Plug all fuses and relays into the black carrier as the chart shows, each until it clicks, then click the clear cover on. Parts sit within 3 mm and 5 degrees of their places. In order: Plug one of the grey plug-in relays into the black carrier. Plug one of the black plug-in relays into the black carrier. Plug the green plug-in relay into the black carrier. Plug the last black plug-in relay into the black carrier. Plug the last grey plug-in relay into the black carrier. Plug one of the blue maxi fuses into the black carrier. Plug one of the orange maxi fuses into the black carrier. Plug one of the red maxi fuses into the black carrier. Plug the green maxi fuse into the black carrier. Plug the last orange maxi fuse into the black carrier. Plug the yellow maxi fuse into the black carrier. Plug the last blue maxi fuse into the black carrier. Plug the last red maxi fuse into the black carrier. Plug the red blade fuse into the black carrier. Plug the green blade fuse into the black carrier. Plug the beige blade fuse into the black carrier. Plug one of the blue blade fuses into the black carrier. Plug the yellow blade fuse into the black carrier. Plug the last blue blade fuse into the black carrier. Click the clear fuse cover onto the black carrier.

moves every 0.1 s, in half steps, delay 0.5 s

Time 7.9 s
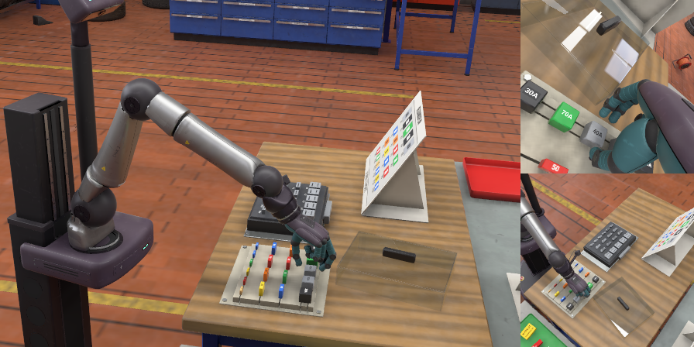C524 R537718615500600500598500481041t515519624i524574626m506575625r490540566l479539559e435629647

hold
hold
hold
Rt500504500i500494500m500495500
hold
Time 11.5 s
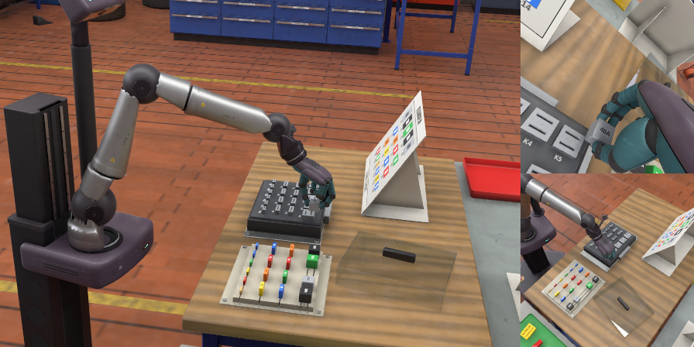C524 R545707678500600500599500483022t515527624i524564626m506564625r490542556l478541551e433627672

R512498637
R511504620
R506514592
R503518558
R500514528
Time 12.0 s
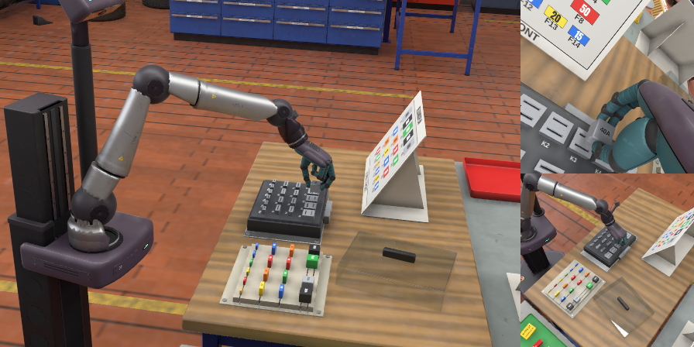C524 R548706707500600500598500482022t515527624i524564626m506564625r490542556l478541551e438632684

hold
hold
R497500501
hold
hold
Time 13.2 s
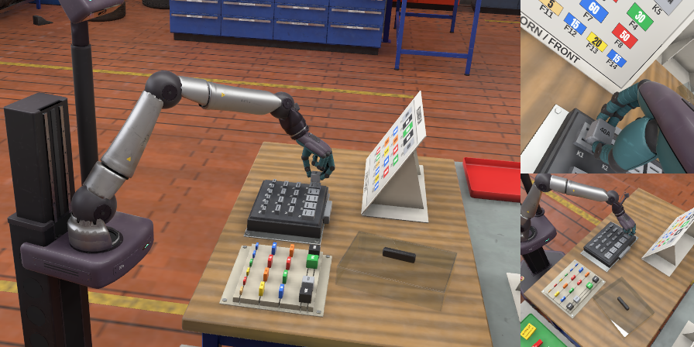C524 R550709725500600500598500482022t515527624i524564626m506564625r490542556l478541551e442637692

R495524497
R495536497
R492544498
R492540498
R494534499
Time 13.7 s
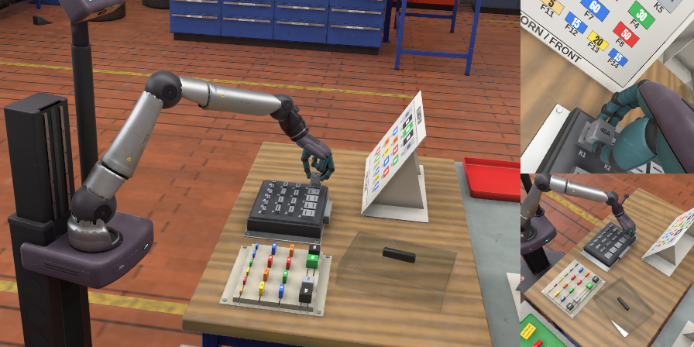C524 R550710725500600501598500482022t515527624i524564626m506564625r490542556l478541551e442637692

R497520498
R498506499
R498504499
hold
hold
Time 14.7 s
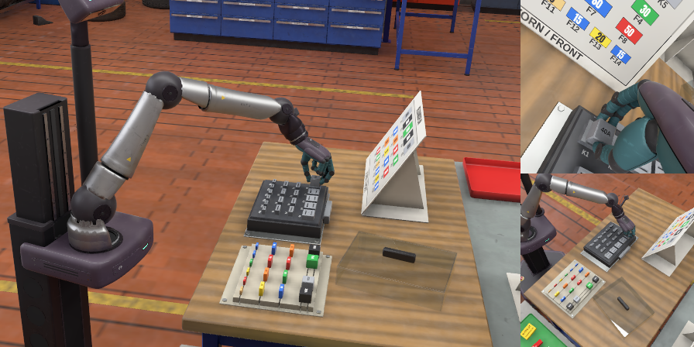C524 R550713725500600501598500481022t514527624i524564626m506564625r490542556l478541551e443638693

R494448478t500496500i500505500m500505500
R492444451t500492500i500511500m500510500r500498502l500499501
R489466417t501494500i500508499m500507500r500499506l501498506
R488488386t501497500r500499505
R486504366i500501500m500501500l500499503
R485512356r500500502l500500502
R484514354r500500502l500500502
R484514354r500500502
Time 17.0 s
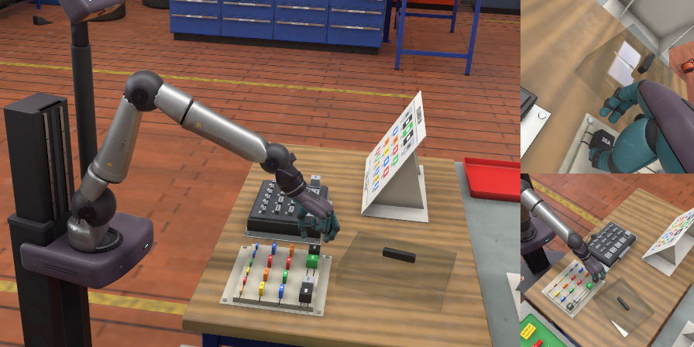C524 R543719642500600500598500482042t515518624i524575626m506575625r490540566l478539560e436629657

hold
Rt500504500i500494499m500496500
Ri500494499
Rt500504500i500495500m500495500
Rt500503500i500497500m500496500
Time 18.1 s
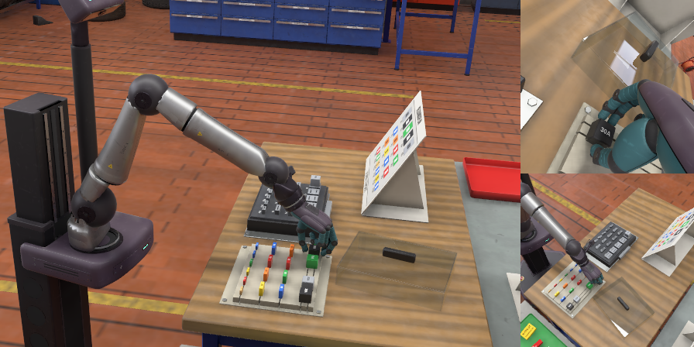C524 R542723640500600500598500482030t515523624i524568625m506568625r490540566l478539560e438629656

Rt502522493i498490497m499490496r500500497l501500497
Rt503530489i498485495m499486494
R498488499m499486494r500500497l501500497
R498472499t503528490i498484495m499484494r500500497l501500497
R499446509
R500422528r500500497l500500498
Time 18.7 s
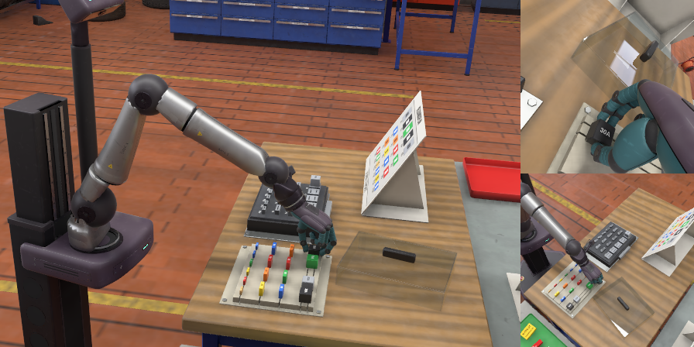C524 R542723640500600500598500482024t515526624i524565625m507565625r490540565l479539559e438629656

R502416557t503529489m500485493l500500498
R504428588r500501497l500500498
R505450614
R506470631l500501498
R508484637
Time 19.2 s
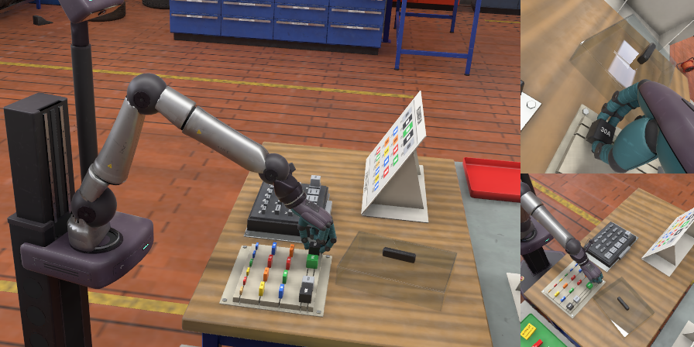C524 R542718641500600500598500481022t515527624i524564625m506564625r490540560l479539555e435628657

R507492641r499501499l500501499
R507496641
R506496643500500500500
R507494641r500502499l500501499
R507494641
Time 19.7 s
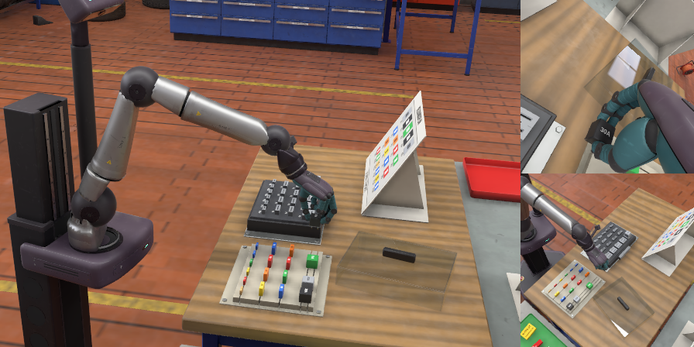C524 R544707660500600500598500482022t515527624i524564625m507564625r490541557l479540552e432626666

R507496639
R506496636
R504502616
R502514587
R501518554
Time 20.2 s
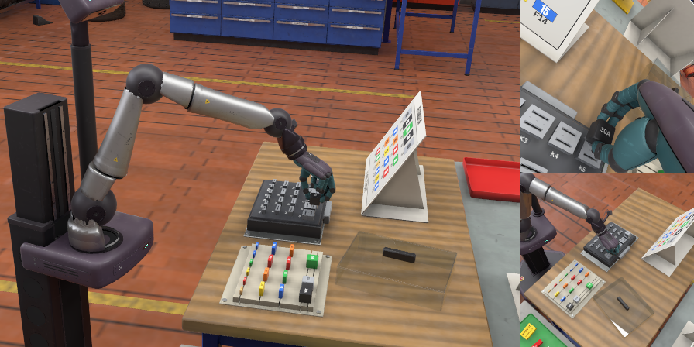C524 R546707688500600500598500481022t515527624i524564625m507564625r490542556l478541551e435629676

R498514527
hold
hold
R497498501
hold
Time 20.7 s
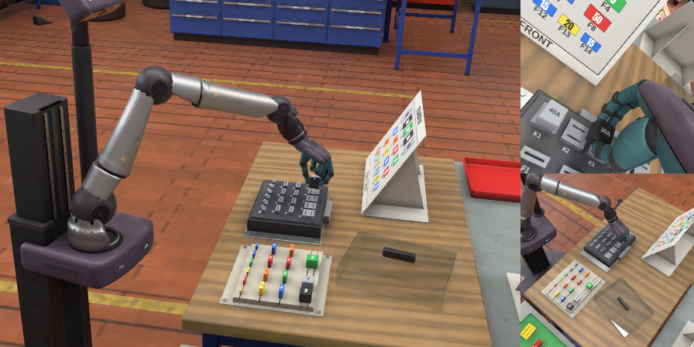C524 R547708711500600500598500482022t515527624i524564625m507564625r490543556l478542550e439633685

hold
R498498499503500499500
R499500497505500499500
R499502497
R499504497
R498506499
R497510498
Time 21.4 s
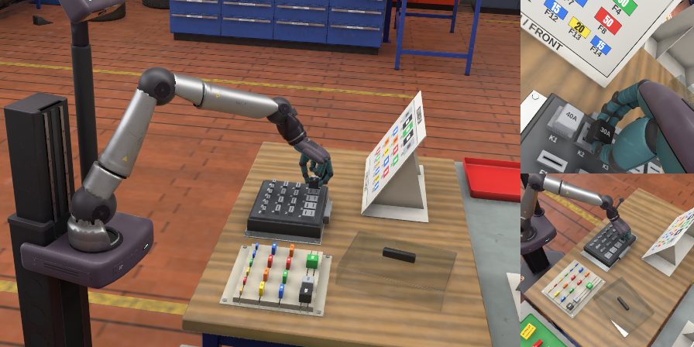C524 R547709713500600500598500482022t515527624i524564625m507564625r490543556l478542550e439633686

R497516498
R497524498
R494534499
R494544499
R492540498
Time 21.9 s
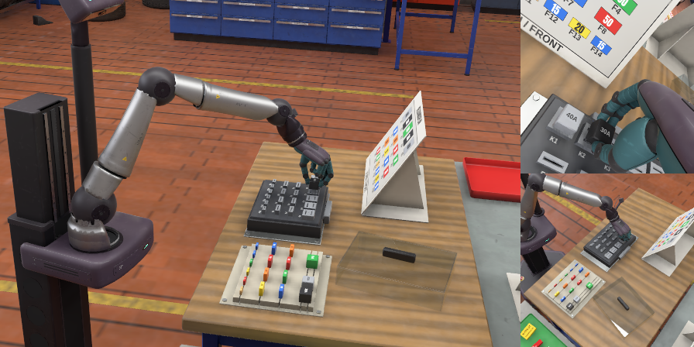C524 R548710713500600502598500482022t515527624i524564625m507564625r490543556l478542550e439633686

R494534499
R497522498
R498506499
R498504499
R498504499
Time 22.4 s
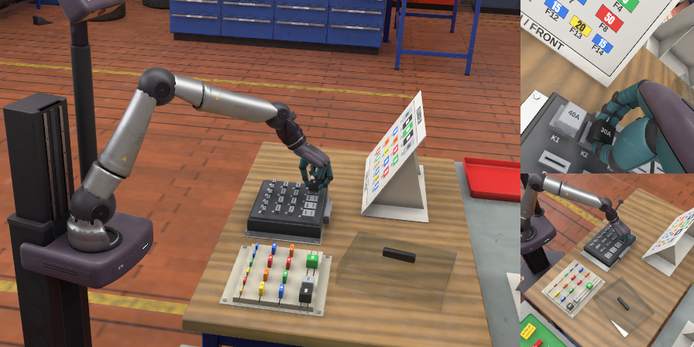C524 R548712713502600503598499482022t515527624i524564625m507564624r490543556l478542550e439633686

hold
hold
R498502499t502523493i498489497m499490496
R498498499t501508498i499496499m500496499
R498480499t500499500i500501500m500501500
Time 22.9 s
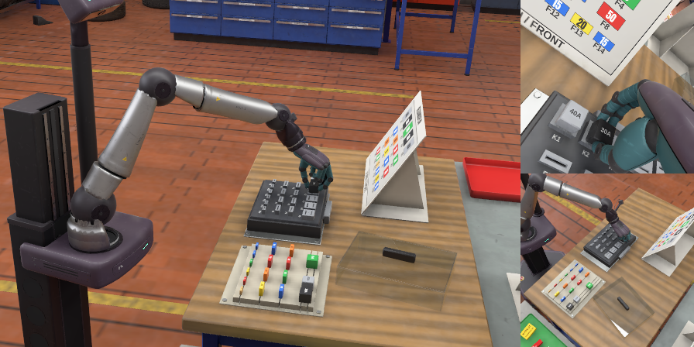C524 R548713713501600502598500482022t515527624i524564625m507564624r490543556l478542550e440634686

R498462496t500497500i500503500m500503500
R495448476t500496500i500505500m500505500
R492446451t500493500i500509500m500509500r500498504l501498502
R491468413t500494500r500499504l501498505
R486488385499500502500t500497500r500498507l500499504
R485504364r500500504l500499506
R485510356t500501500r500500503
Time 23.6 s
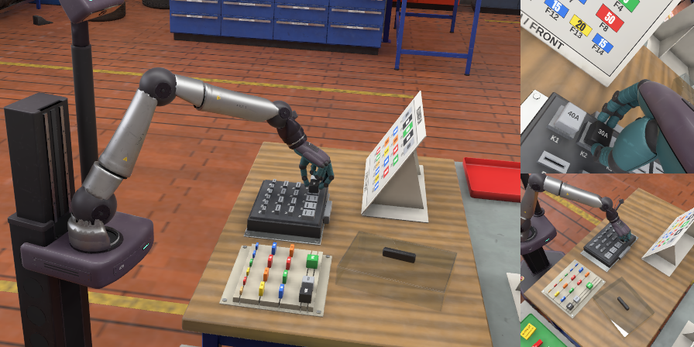C524 R548709713501600502598500482029t515523624i523567625m507567625r490543556l478542550e439633685

R484514354498500499500r500500502l501500504
R484514354r500500502
R482514353
R483516351r500499501
R483516351r500499501
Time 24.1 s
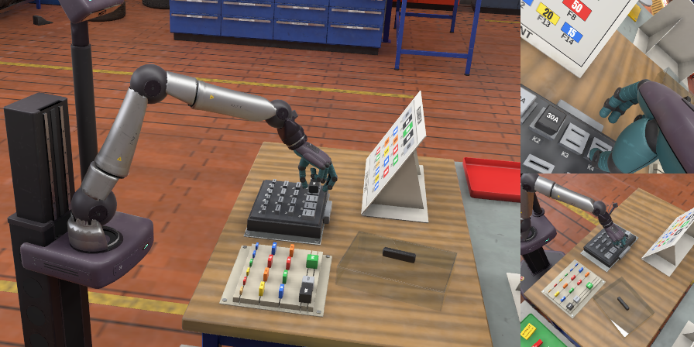C524 R546706692500600502598501482041t515518624i523574625m507575625r490541563l478539558e435629675

R483516351
R485516352497500501500
R484520354
R485534364
R485550375
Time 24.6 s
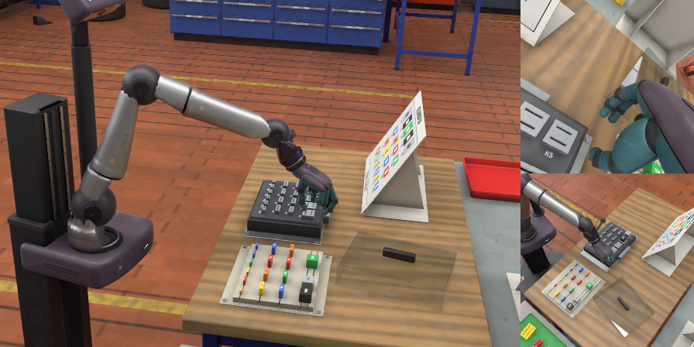C524 R543709663500600501598500482041t515519624i523574625m507575625r490540565l479539560e432626665

R488560410
R492560442
R494544471
hold
hold
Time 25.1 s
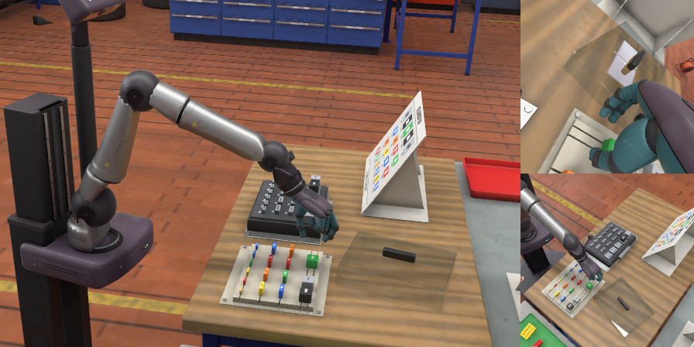C524 R541715635500600500598500482041t515519624i523574625m507575625r490540566l479539560e434628654

hold
hold
Rt500505500i500495500m500496500
hold
Rm500496500
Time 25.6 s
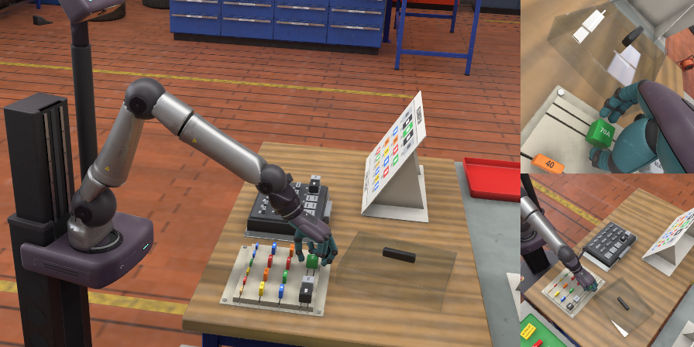C524 R540723628500600500598500482041t515519624i523574625m507575625r490540566l479539560e437630649

Rt500504500i500495500m500496500
Rm500496500
Rt500503500i500495500m500496500
Rt500504500i500495500m500496500
Rt500499500i500501500m500496500
Rt500505499i500497499m499499499
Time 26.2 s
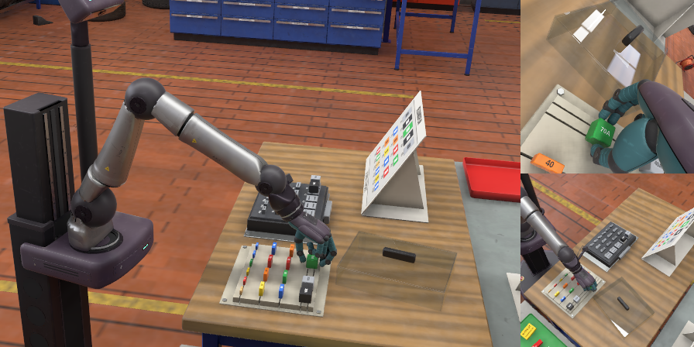C524 R540723628500600500598500482032t515523624i523570625m507570625r490540566l479539560e437630649

Rt501517495i499492497m499494497r500500498l500500498
Rt503528490i498486495m499489495r500500497
Rt503530489i498485495m500487495l501500497
R498496499i498485495m500486495r500500497
R500480500r500500497l501501498
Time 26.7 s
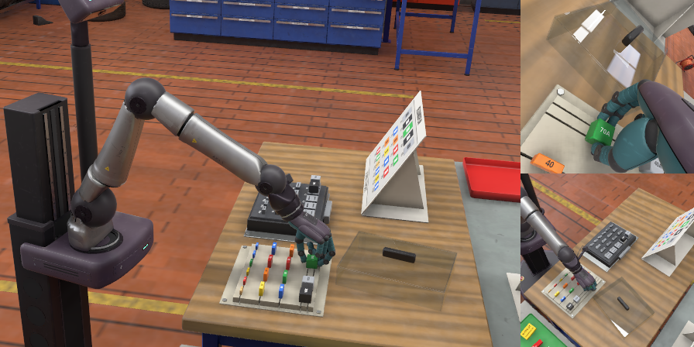C524 R540723628500600500598500482026t515525625i524566626m507565625r490540566l479539560e437630649

R500458504l500500498
R499432521r500500497l500500498
R501416542
R504422576t504529489r500501497l500501498
R505438605
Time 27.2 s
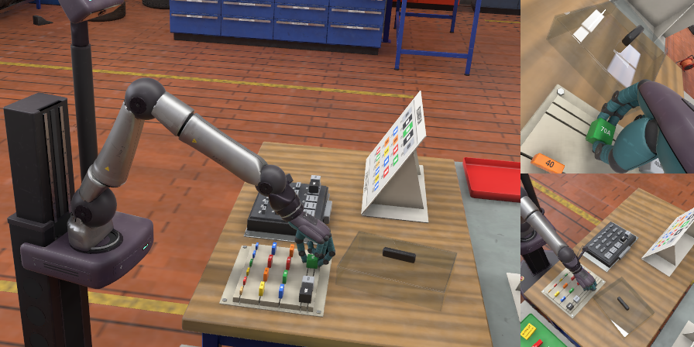C524 R540723628500600500598500482022t515528624i524565625m507565625r490540562l479539556e437629650

R507462627
R508478637r499501499l500501498
R508488640
R507492641
R506494643r500501499
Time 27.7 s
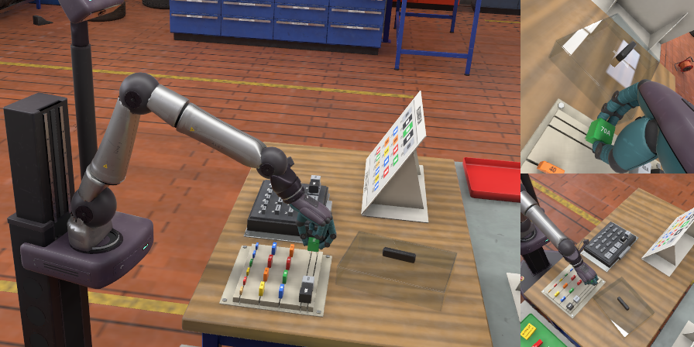C524 R541710635500600500598500482022t515528624i524565625m507565625r490541558l479540553e432627655

R506496643
R506496643e513510561
R507496641
R508496640
R506498631
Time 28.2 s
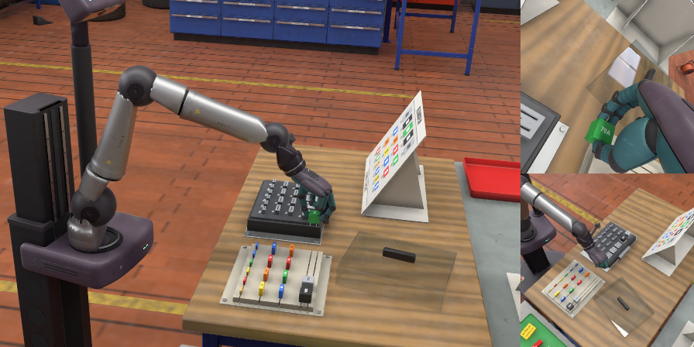C524 R543707662500600500598500482022t515528624i524565625m507565625r490542557l478541551e431626666

R504508604
R501516573
R500516539
R499510518
hold
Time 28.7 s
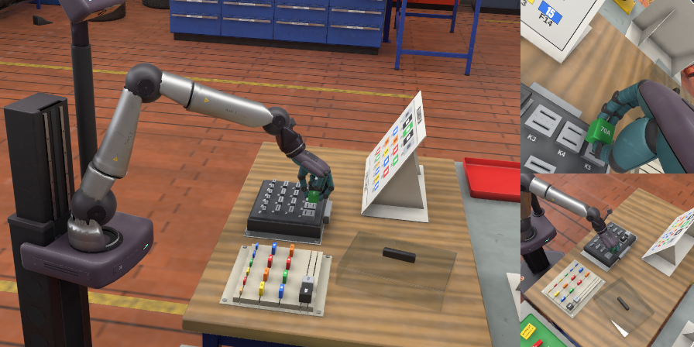C524 R545706690500600500598500482022t515528624i524565625m507565625r490542556l478541551e434629677

hold
hold
R497500498503502499500
R495502497
R495502497504504498500
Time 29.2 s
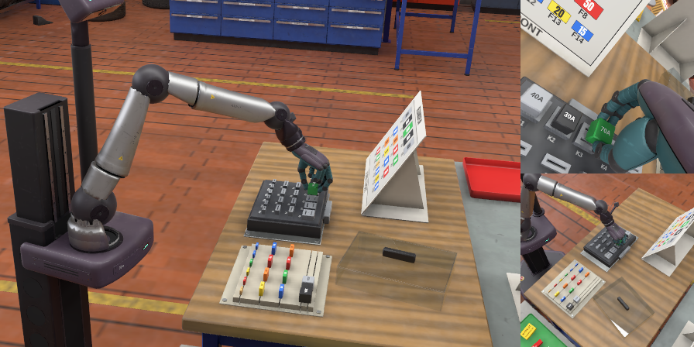C524 R546709702500600500598500482022t515528624i524565625m507565625r490542556l478541551e436630681

R495504497503502499500
R497506498
R497510498
R497516498
R494524499
R494534499
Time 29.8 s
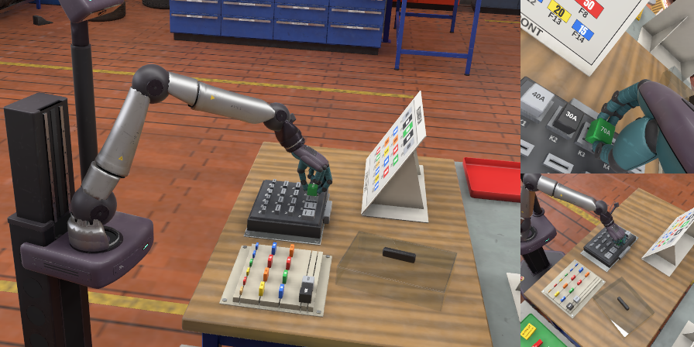C524 R545710702500600501598500480022t515528624i524565625m507565625r490542556l478541551e436630681

R491544499
R491540499
R494534499
R497520501
R498506499
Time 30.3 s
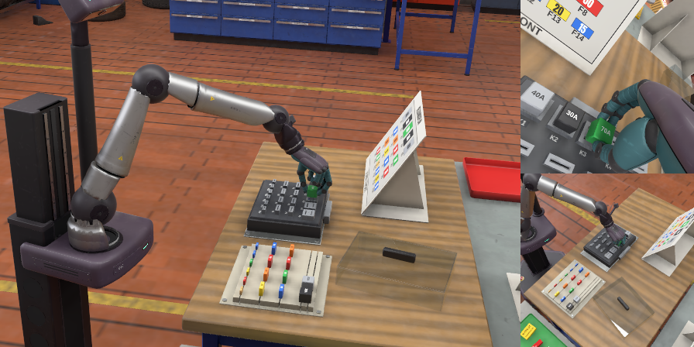C524 R545711702501600502598500480022t515528624i524565625m507565625r490542556l478541551e436630681

R498504499
hold
hold
hold
R497504501t502522493i498489497m499490496r500501500
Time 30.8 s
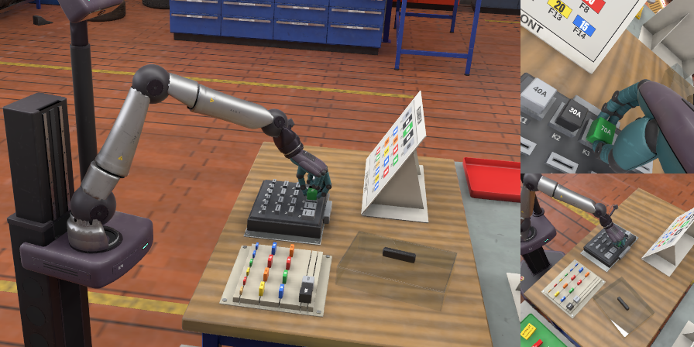C524 R545713702501600502598499480022t515528624i524565625m507565624r490542556l478541551e437631682

R497498501t501508498i499496499m500497499r500501500
R498480499t500499500i500501500m500501500r500499500
R496460495t500497500i500503500m500503500r500499500
R495446474t500495500i500505500m500505500
R490446446t500492500i500509500m500508500r500499504l500500503
R488468410i500506500l500499503
R484488381t500497500m499503500r500499507l501498506
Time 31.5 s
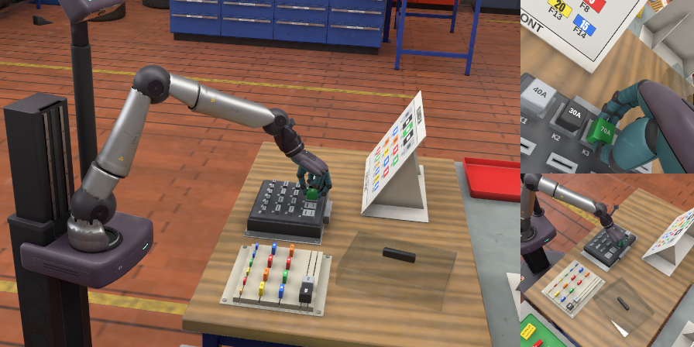C524 R545713702500600502598500480025t515527624i524566625m507566625r490543556l478541551e437631681

R482502362i500501500l500499503
R481506354498500499500r500500504l500500503
R480508352r500500502l500500502
R480510352r500500502
R481512350
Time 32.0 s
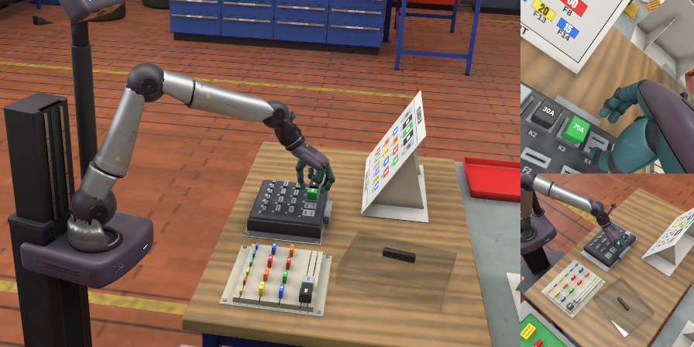C524 R544705691500600502598500480041t515518624i524574625m507575625r490541561l478540555e433628675

R480510349l501500501
R480512349499498502500
R480510349l500499501
R480512352
R481512350
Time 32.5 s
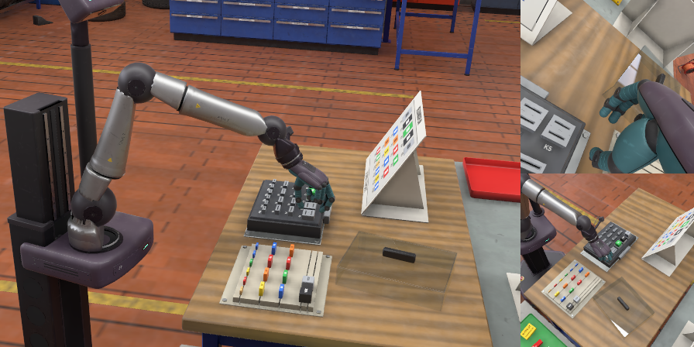C524 R541707662500600501598500480041t515519624i524575625m506574625r490540566l478540558e430625665

R481512350498500499500
R481510350
R480510352
R480514352
R481530359
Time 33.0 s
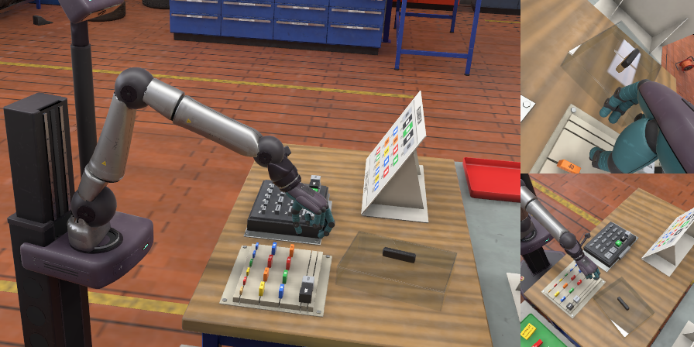C524 R538710633499600501598501481041t515519624i524575625m506574625r490540566l478539560e430626655

R483546372
R486560406
R491560441
R493544473
R495524488498500499500
